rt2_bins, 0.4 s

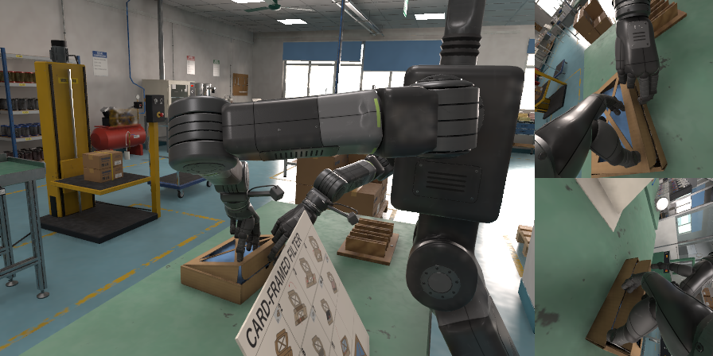R 349 -86 70, 48 -13 -87, 15 99 -7, 80, tips 15 -1 124, 24 94 125, 7 94 125, -10 40 66, -21 39 59. L 408 17 101, -1 14 -99, -15 98 14, 80, tips 15 0 124, 23 -95 125, 6 -94 125, -10 -40 66, -21 -39 60. Base. Camera 8 803 502, 40 -89 -23, -91 -41 4

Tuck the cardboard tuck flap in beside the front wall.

0 128 128 126 128 128 128 42 128 128 128 128 128 128 127 128 128 128 128 128 128 128 128 127 128 126 128 128 128 44 128 128 129 128 128 128 128 128 128 128 128 128 128 128 128 128 128 128
